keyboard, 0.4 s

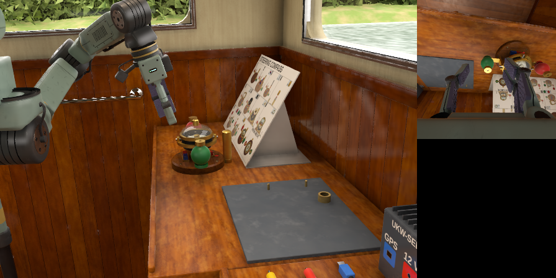R -110 251 965, 26 96 9, -24 -2 97, 70. Base. Camera 1266, -1 32 95, 100 4 0

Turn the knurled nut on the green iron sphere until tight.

> a34 r12 s12 i2 l7
